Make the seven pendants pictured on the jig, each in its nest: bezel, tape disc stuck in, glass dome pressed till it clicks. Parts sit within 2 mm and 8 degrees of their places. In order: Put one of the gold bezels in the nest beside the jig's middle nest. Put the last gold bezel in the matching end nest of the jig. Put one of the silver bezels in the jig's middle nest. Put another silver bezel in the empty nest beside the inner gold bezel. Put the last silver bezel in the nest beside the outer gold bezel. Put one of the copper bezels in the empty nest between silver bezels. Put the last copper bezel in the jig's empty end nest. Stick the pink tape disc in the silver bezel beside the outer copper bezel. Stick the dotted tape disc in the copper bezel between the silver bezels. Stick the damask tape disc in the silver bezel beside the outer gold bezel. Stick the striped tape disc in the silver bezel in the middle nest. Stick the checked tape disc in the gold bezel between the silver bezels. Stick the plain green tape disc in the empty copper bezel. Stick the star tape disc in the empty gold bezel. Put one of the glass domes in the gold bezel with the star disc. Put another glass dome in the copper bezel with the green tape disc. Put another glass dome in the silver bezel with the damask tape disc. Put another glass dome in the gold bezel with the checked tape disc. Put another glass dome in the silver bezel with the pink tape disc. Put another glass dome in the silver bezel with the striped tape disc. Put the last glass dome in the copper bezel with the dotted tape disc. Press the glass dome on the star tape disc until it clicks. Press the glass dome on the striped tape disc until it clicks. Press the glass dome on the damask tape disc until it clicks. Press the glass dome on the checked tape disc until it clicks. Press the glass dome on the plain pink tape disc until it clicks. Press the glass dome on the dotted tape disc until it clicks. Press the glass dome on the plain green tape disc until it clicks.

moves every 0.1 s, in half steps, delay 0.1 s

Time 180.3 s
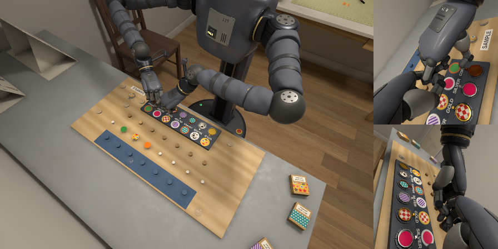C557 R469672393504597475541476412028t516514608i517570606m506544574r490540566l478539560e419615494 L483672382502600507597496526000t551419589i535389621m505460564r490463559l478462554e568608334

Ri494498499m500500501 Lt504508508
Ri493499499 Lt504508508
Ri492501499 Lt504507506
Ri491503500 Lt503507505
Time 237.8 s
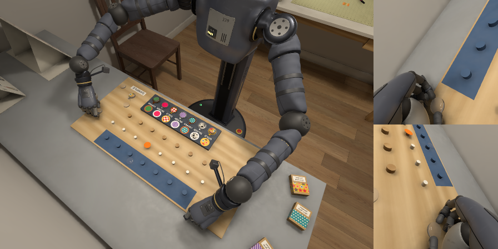C557 R396689391500600500519500402013t517526607i517565608m506543571r490540564l479539557e421625485 L510689280500600500591500542013t517474606i518435607m506457571r490460563l479461557e591642342

R500480500i501494498m500500497r500500497l500500498 L500480500m500500497r500500497l501499498
R500472500t500504498m500500497r500500497l500500498 L500472500i501506498m500500497r500500497l500499498
R503468500 L500468503m500500497r500500497l500500498
R516474500m500500497r500500497l501501498 L500474516500502500500
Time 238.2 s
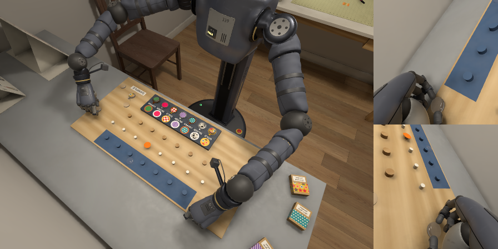C557 R396684391500600500519500402013t517526607i517565608m506543568r490540560l479539555e420623486 L510684280500600500591500542013t517474607i518435608m506456567r490460559l479460554e592640341

R534484499 L502484532m500500497r500499498l500499498
R561490500m500500497r500501497l500501498 L504490562500504500500
R587492500e496484528 L507492587500508500500
R600494503e496484525 L506496602500510500500m500499498r499499499l500499499e539546534
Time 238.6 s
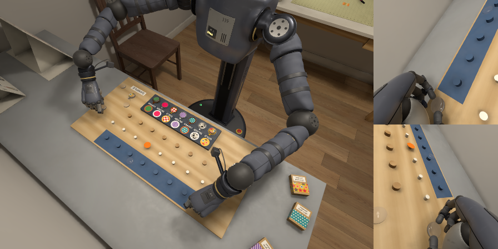C557 R409682391499600500519500402013t517527607i517565608m506543565r490540558l479541553e419620490 L511682293500600500592500539013t517473607i518435608m506456565r491459558l478459552e601640343

R601494501m500501498r499501499l500501498e498488516 L506496602502510501500e512588556
R602496500e498492509 L508496603503508500500e495600567
R608494499e499494502 L509494604501508498500m500499499r500499499l500500499e490592571
R611494501m500501500r500502499e499498494 L510494610501510498500e487582571
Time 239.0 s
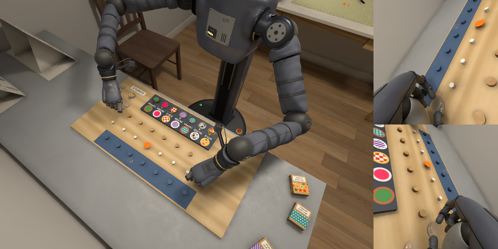C557 R431680391499600500519500402013t517527607i517565608m506544563r490541557l478542551e419618492 L513680315499600500595501532013t517473607i518435608m506455563r490459557l478458551e602659356

R611494501e501502486 L510496610501510498500e484572572
R611494499e502506478 L510498610501510498500e484562572
R610498500e504512470 L507498610501510498500e484556572
R610500500e505518461 L507500610501510498500e484550572
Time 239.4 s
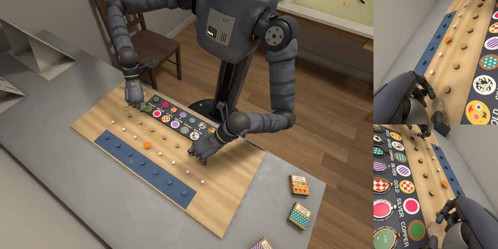C557 R455679391499600500519500402014t517527607i517565608m506545563r490543556l478542551e419619488 L515679339499600500597501525014t517473607i518435608m506455562r490458556l478458551e600673371

R610500500e509522453 L507500610501510498500e484544572
R607498500e513524449 L508500606501508498500e487538571
R600500500e515526446 L507500600501508498500e488532567
R574504500e515522456 L506504576503508500500e495522552
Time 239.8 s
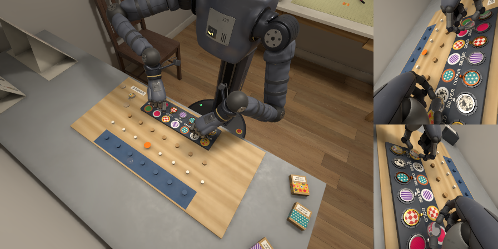C557 R478679391499600500519500402014t517527607i517565608m506545563r490543556l478542551e422625476 L517679362500600500598500519014t517473607i518435608m506455562r490458556l478458551e597681387

R547506499 L503506548
R524508499 L500508523500502500500
R508508499 L499508507
R500506500
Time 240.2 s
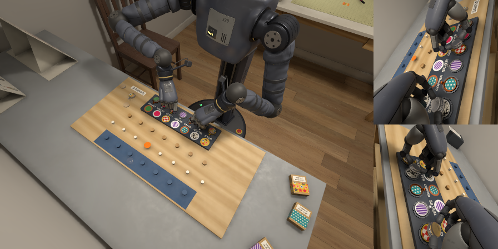C557 R485681391500600500519500402014t517527607i517565608m506545563r490543556l478542551e424627472 L517681368500600500599500517014t517473607i518435608m506455562r490458556l478458551e598683392

R499502502 L500504500
hold
L500500500
hold
R500506500 L501506498
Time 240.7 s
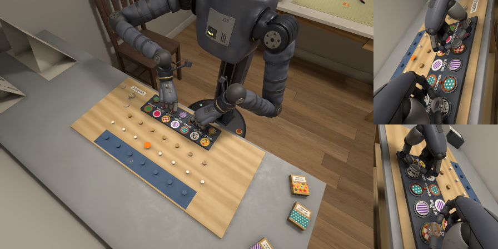C557 R485681391500600500519500402014t517527607i517565608m506545563r490543556l478542551e424628472 L517681368500600500599500517014t517473607i518435608m506455562r490458556l478458551e598683392

R500516500 L502516497
R500518500 L501518498
R500514500 L501514498
R500510500 L500510500
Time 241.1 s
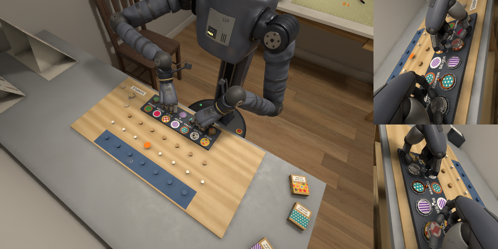C557 R485684391500600500519500402014t517527607i517565608m506545563r490543556l478542551e424629473 L517684368500600500599500517014t517473607i518435608m506455562r490458556l478458551e600683394

R500506500 L500506500
L500504500
hold
hold
Rt500502499i501496499 Lt500498499i500504499r500499500
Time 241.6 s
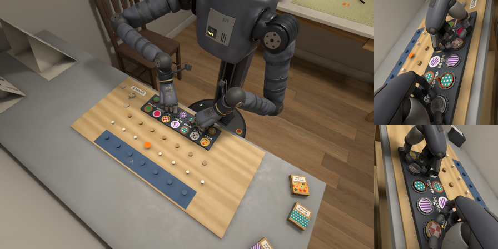C557 R485685391500600500519500402014t517527607i517565608m506545563r490543556l478542551e424630473 L517685368500600500599500517014t517473607i518435608m506455562r490458556l478458551e601683394

Rt500501500i500499500 Lt500499500i500501500r500499500
Rt500499500i500501500 Lt500501500i500499500r500501500
Rt500497500i500503499 Lt500503500i500497500r500501500
Rt499495500i499504500 Lt500505501i500496500
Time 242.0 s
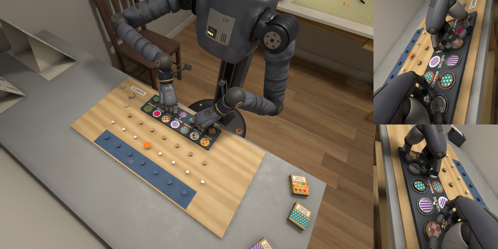C557 R485685391500600500519500402014t517526607i517566609m506545563r490543556l478542551e424630473 L517685368500600500599500517014t517474607i517434608m506455562r490458556l478458551e601683394

Rt499494500i499508500m500499504r500499502l500499501 Lt499507500i499492500m500501502r500500501l500501501
Ri499506500m500498507r500498506l500498505 Lt499504499m500501505r500501504
Rm500498508r500499505l500499504 Li499496499m500501506l501502505
Rm500500506r500499503l501499506 Lm500500506r500501507l501501503
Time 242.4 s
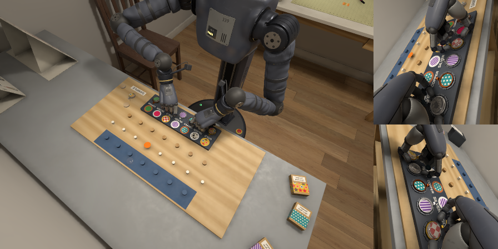C557 R485685391500600500519500402024t516520607i516574608m506543569r490541561l478540554e424630473 L517685368500600500599500517024t516480607i517426608m506456567r490459559l478459552e601683394

Rt500500499m500500504r500500502 Lm500500506l501501506
R500498500r500500502l501499504 L500496500m500500505r500500504
R500490500m500500502r500500502l500500502 L500488500r500500502l500501504
R495482503r500500502 L501482498m500500502r500500502
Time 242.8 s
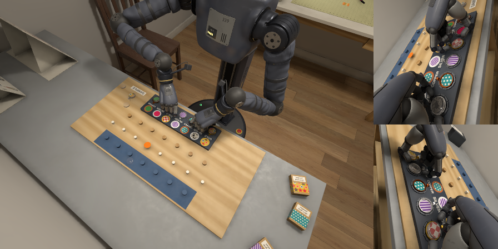C557 R485684391500600500519500402024t516520606i516574608m506543573r490541563l479539559e424629473 L517684368500600500599500517024t516480606i516426607m506456573r490460565l479461558e600683394

R483480512r500500502l500500501 L505482497500502500500
R464484523 L512482492500506500500
R439490536 L521484486500510500500
R419494548r500499501e481466592 L528486484500510500500
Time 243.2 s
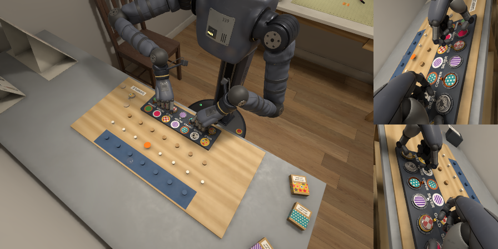C557 R477681395500600500519500402024t516520606i516574608m506543574r490541565l478539560e421625482 L520681366500600500599500513024t516480606i516426607m506456574r490460566l478461559e601682391

R407494556e485460606 L532484482500512500500
R404496559e494462605 L533482478500514500500
R404498557e502468601 L534484476501514498500
R404500557e509470591 L533486478501512498500
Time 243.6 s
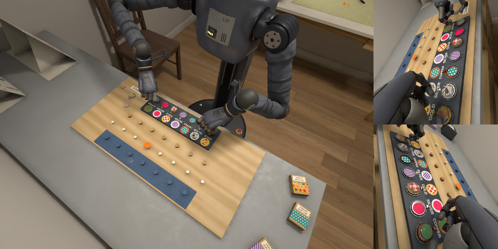C557 R457680408500600500519500402024t516520606i516574608m506543574r490540566l478539560e420618504 L527677361500600500600500503024t516480606i516426607m506456574r490460566l478461559e606679386

R404500557500500500500e513468587 L533488478500512500500
R403502558 L533490478500512500500
R403502558 L532490479500512500500
R407504556 L526494483500510500500
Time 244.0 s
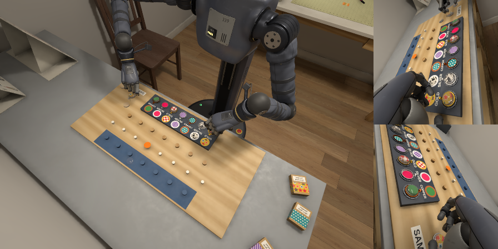C557 R438680419500600500519500402024t516520606i516574608m506543574r490540566l478539560e422613517 L533675357500600500600500496024t516480606i516426607m506456574r490460566l478461559e609677384

R411506554 L517496488500508500500
R423508546 L511498493
R445512531500500500500
R471516518
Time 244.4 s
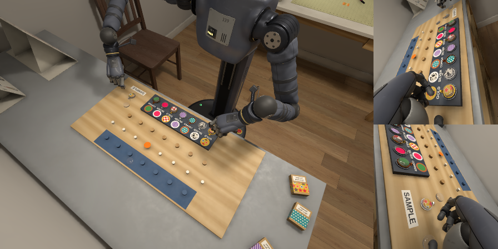C557 R420682430500600500519500402024t516520606i516574608m506543574r490540566l478539560e427611528 L537674355499600500600501491024t516480606i516426607m506456574r490460566l478461559e612675382

R487512507
R496508502
hold
hold
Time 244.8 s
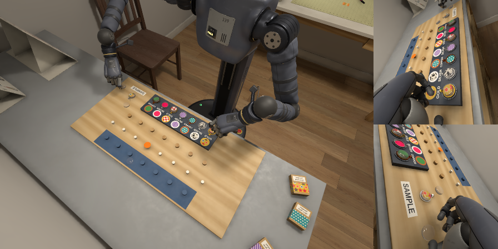C557 R418684431500600500518500402024t516520606i516574608m506543574r490540566l478539560e427612528 L537674355500600500600500491024t516480606i516426607m506456574r490460566l478461559e612675382

hold
R503512500
R503524500
R500528500
R500520500
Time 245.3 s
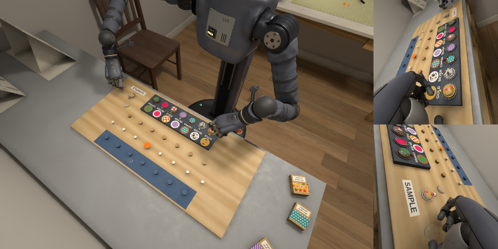C557 R418687431500600500519500402024t516520606i516574608m506543574r490540566l478539560e427613527 L537674355500600500600500491024t516480606i516426607m506456574r490460566l478461559e612675382

R502512501
hold
hold
Rt501503500i501495499
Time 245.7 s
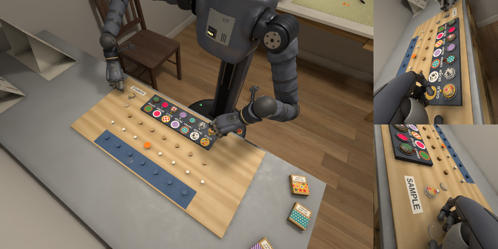C557 R418690431500600500519500402024t516520606i516574608m506543574r490540566l478539560e426613527 L537674355500600500600500491024t516480606i516426607m506456574r490460566l478461559e612675382

Rt501504500
Ri501495500
Rt500503500i500495500
Rt500503500i500496500
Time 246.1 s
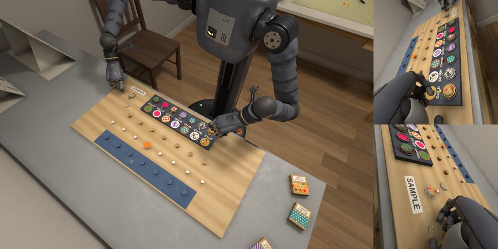C557 R418690431500600500519500402017t517524606i517568608m506543574r490540566l478539560e426613527 L537674355500600500600500491024t516480606i516426607m506456574r490460566l478461559e612675382

Ri500495500
Rt500503500i500495500
Rt500499500i500499500
Rt500502499i500498498m500500498r500500499l500500498
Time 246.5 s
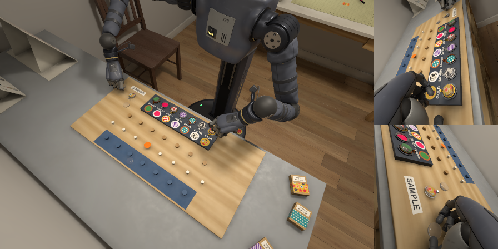C557 R418689431500600500519500402014t517525607i517565608m506543574r490540566l478539560e426613527 L537674355500600500600500491024t516480606i516426607m506456574r490460566l478461559e612675382

Rt501504498i501497497m500500497r500500497l501500497
R500498500m500500497
R500490500t500504499i501495499m500500497r500500497l501501497
R500480500m500500497r500500497
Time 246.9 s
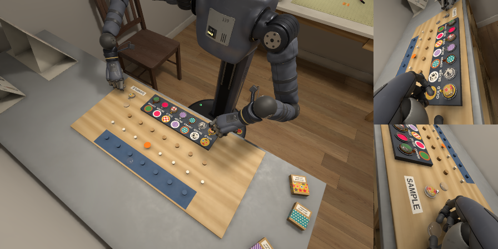C557 R418689431500600500519500402013t518527606i518566607m506543571r490540563l479539557e427613527 L537674355500600500600500491024t516480606i516426607m506456574r490460566l478461559e612675382

R500472500m500500497l501500498
R503470500i501494498m500500497r500500497l500500498
R513474493
R529482482m500500497r500501497l500500498
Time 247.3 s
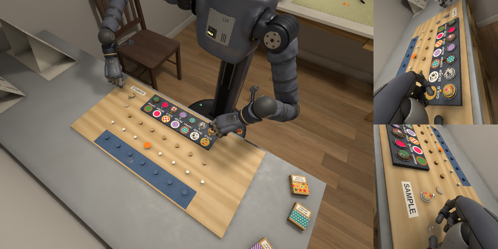C557 R419683431500600500518500402013t518526607i518565608m506543567r490540559l479540554e427612528 L537674355500600500600500491024t516480606i516426607m506456574r490460566l478461559e612675382

R555490467
R576492456m500500497l500501498e485498465
R591492447m500501498r499501498
R595490445
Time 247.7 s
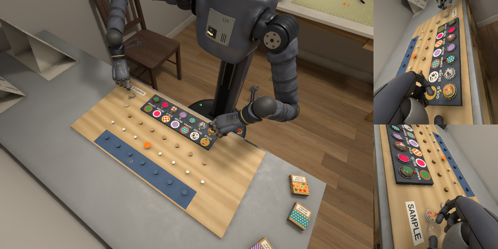C557 R434681422500600500519500402013t518526607i518565608m506544564r490541557l478541552e424612522 L537674355500600500600500491024t516480606i516426607m506456574r490460566l478461559e612675382

R598492445
R598492445m500501499r500502499l500501499
R598496445
R596498443
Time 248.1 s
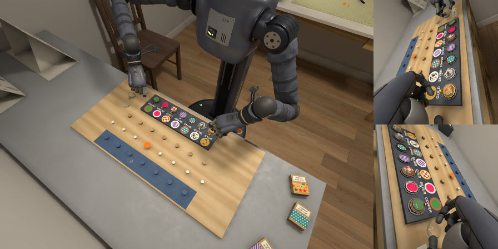C557 R455679410500600500519500402014t518526607i518565608m506545563r490543556l478542551e420616506 L537674355500600500600500491024t516480606i516426607m506456574r490460566l478461559e612675382

R591498447
R583500453
R563502466e503516431
R537506479
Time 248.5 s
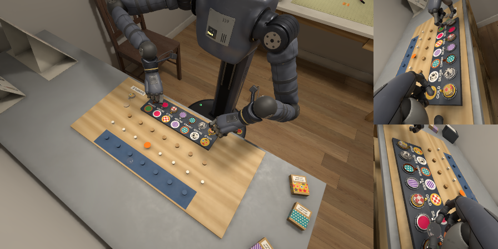C557 R472679399500600500519500402014t518526607i518565608m506545563r490543556l478542551e420622488 L537674355500600500600500491024t516480606i516426607m506456574r490460566l478461559e612675382

R516508490
R506508499
hold
R499502502
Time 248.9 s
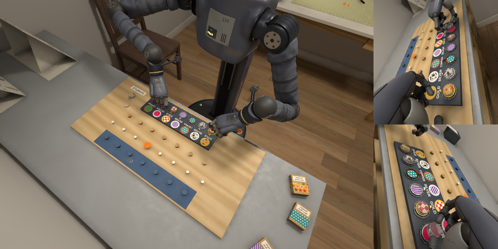C557 R474681398500600500518500402014t518526607i518565608m506545563r490543556l478542551e420623486 L537674355500600500600500491024t516480606i516426607m506456574r490460566l478461559e612675382

hold
R500500500
R500500500
R500508500
R500518500
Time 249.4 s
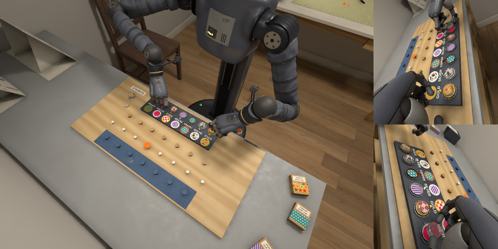C557 R474681398500600500518500402014t518526607i518565608m506545563r490543556l478542551e420623486 L537674355500600500600500491024t516480606i516426607m506456574r490460566l478461559e612675382

R500520500
R500514500
R500508500
R500506500
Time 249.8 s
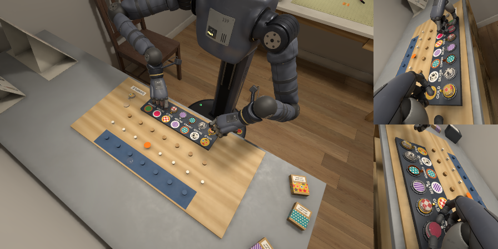C557 R474685398500600500519500402014t518526607i518565608m506545563r490543556l478542551e421625486 L537674355500600500600500491024t516480606i516426607m506456574r490460566l478461559e612675382

hold
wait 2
Rt499502499i500497499
Rt501500500i500499500
Rt500498500i500502500
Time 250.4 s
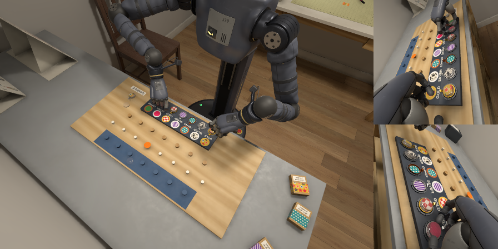C557 R474685398500600500519500402014t517526607i518565608m506545563r490543556l478542551e421626486 L537674355500600500600500491024t516480606i516426607m506456574r490460566l478461559e612675382

Rt500497500i500503500
Rt499495500i499505500
Rt499495500i499507500m500499504r500498504l500499503
Rm500498507
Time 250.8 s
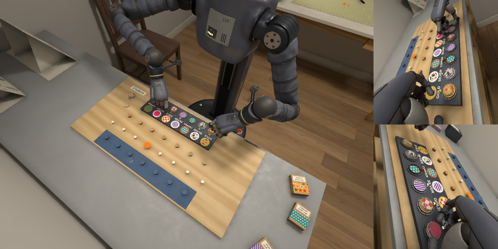C557 R474685398500600500518500402020t517522607i517569608m506545563r490543556l478542551e421626486 L537674355500600500600500491024t516480606i516426607m506456574r490460566l478461559e612675382

Rt500498499m500498507r500498507l501498506
Rt500500499i500501499m500500507l501499503
Rm500500505l500500503
R500496500r500500502l500500502
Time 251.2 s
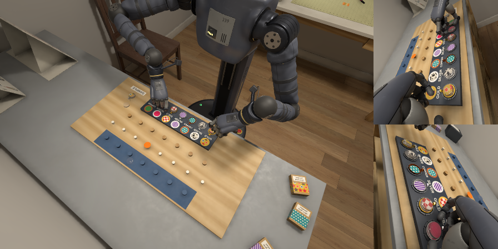C557 R474685398500600500518500402024t517520606i517574608m506543572r490541563l478540556e421626486 L537674355500600500600500491024t516480606i516426607m506456574r490460566l478461559e612675382

R500486500r500500502
R490480500m500500501r500500502
R473480502500498500500r500500502l500500501
R445484502500496500500
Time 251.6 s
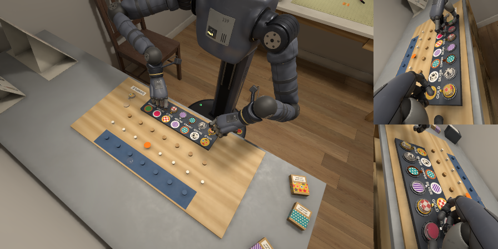C557 R473682398500600500519500402023t517520606i517574607m506543574r490541565l478540558e420623487 L537674355500600500600501491024t516480606i516426607m506456574r490460566l478461559e612675382

R412488504500494500500
R388494506500494500500
R377498507500494500500l501499501
R375502506500494500500
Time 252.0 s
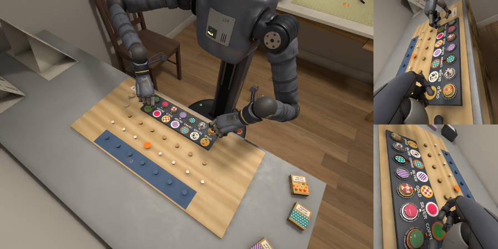C557 R453680399500600500523500403023t517520606i517574607m506543574r490541566l478540559e419617497 L537674355500600500600501491024t516480606i516426607m506456574r490460566l478461559e612675382

R382504504500494500500
R405508504500494500500
R436514503e500498500
R465516503
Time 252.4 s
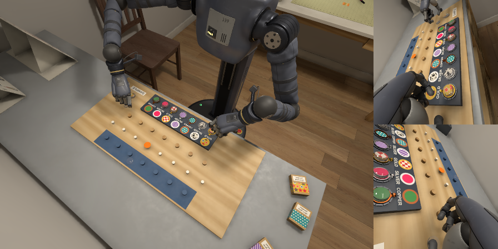C557 R430682400501600500527500404023t517520606i517574607m506543574r490540566l479539560e419616500 L537674355500600500600500491024t516480606i516426607m506456574r490460566l478461559e612675382

R487512500
R500508500
hold
hold
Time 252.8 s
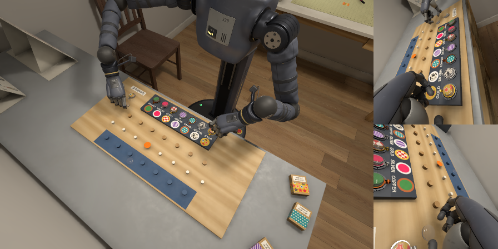C557 R427684400500600500527500404023t517520606i517574607m506543574r490540566l479539560e419616500 L537674355500600500600500491024t516480606i516426607m506456574r490460566l478461559e612675383

hold
R500514500
R500526500
R500526500
R500520500
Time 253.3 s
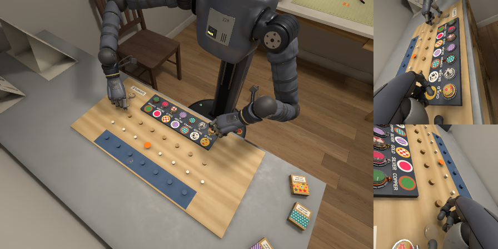C557 R427688400500600500527500404023t517520606i517574607m506543574r490540566l479539560e419618499 L537674355500600500600500491024t516480606i516426607m506456574r490460566l478461559e612675382

hold
hold
hold
R500500500
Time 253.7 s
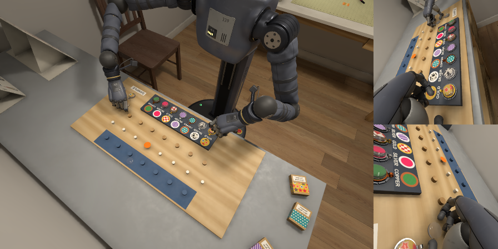C557 R427689400500600500527500404023t517520606i517574607m506543574r490540566l479539560e420619499 L537674355500600500600500491024t516480606i516426607m506456574r490460566l478461559e612675382

Rt500504500i500496500
Rt500505500i500495500
hold
Rt500503500i500495500
Ri500495500
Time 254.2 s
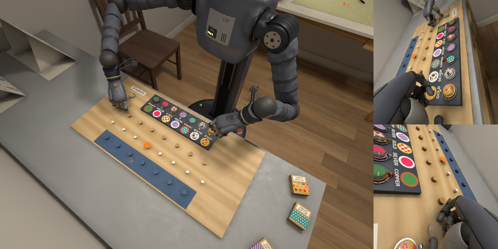C557 R427690400500600500527500404016t517525606i517568607m506543574r490540566l479539560e420619499 L537674355500600500600500491024t516480606i516426607m506456574r490460566l478461559e612675382

Rt500502500
Rt500497500i500498500
Rt500500499i500498499m500500499r500500499
R499498502t500502499i500497499m500500497r500500497l500500498
R499490502t501504499i501496499l501500497
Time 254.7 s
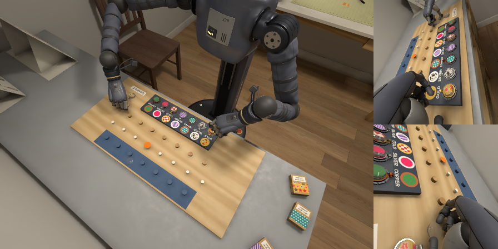C557 R427689400500600500527500404015t517524606i518565607m506543574r490540566l479539560e420619499 L537674355500600500600500491024t516480606i516426607m506456574r490460566l478461559e612675382

R500480500t501505499i501496499m500500497r500500497
R501472498i501494498m500500497r500500497l501501497
R504470498m500500497r500500497
R515476497m500500497r500500497l500500498
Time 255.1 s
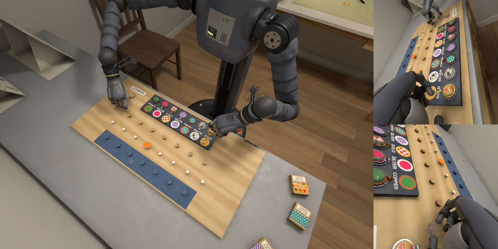C557 R427685400500600500527500404013t518526607i518565608m506543570r490540562l479539556e419617500 L537674355500600500600500491024t516480606i516426607m506456574r490460566l478461559e612675382

R535484492m500500497r500500497l500500498
R566488484
R594492478t499504498m500500497r500501497l500501498e498496468
R611492473e498496455
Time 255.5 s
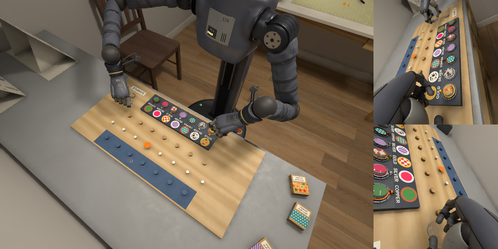C557 R438682398500600500527500404013t518526607i517565608m506543566r490540559l479540553e419616496 L537674355500600500600500491024t516480606i516426607m506456574r490460566l478461559e612675382

R616490470
R618492471m500501498r499501499l500501499
R616494472
R616494472
